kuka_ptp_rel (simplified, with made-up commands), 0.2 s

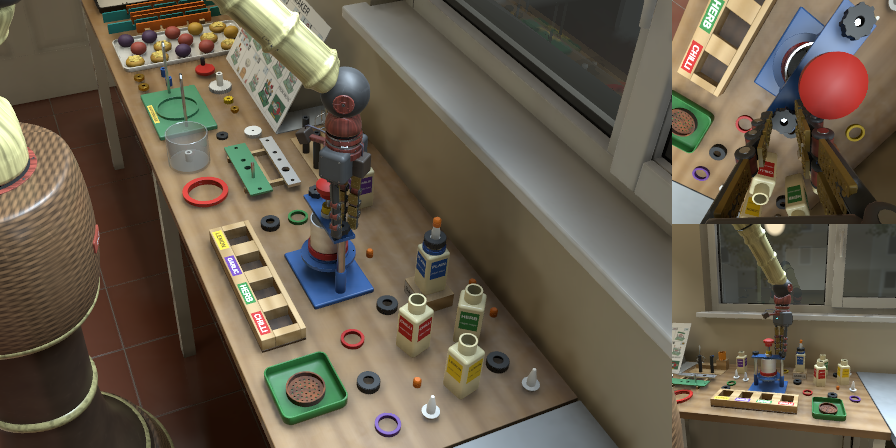R joints 11 31 29 74 0 46 25, 679 -125 1036, 0 0 -100, 59 81 0, 27. Torso joints 378. Base. Camera 516 -1274 2001, 10 76 -64, 99 -12 1

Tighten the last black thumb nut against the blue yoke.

PTP_REL {A1 -0.10, A2 -0.09, A3 0.09, A4 0.11, A5 -0.22, A6 -0.22, A7 16.39}
GRIP(21.6)
